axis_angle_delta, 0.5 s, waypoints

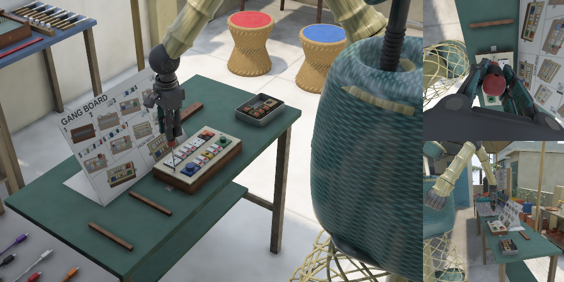R 621 76 1018, -1 0 -100, 86 -50 -1, 30. Base. Camera -111 1146 1905, 39 -71 -59, -88 -47 -2

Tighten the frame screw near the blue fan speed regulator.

position: 0.0 -0.2 0.4; rotation: 0.00 0.00 1.00 50.1; gripper: 0.0
base: 0.0 0.0 0.0
